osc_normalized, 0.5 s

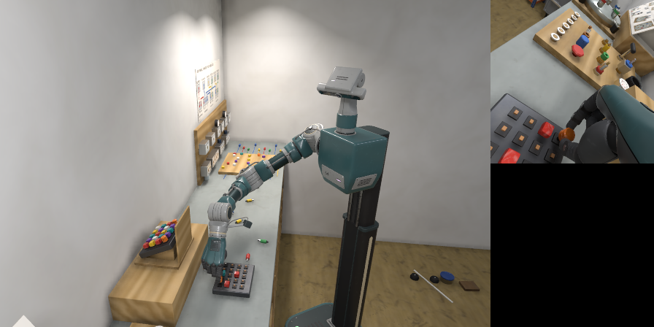R 614 81 63, 0 0 -100, 55 84 0, 5, tips 15 32 124, 16 60 125, 6 45 63, -11 42 56, -22 42 51. Base. Camera 907 940 866, -38 -84 -39, -91 42 0

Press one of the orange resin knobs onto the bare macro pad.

[-0.012, -0.002, -0.009, 0.000, 0.000, 0.000, 1.00, 0.000, 0.000, 0.000, 0.000, 0.000, 0.000, 0.000, 0.000, 0.000, 0.000, 0.000, 0.000, 0.000, 0.000, 0.000, 0.000, 0.000, 0.000]
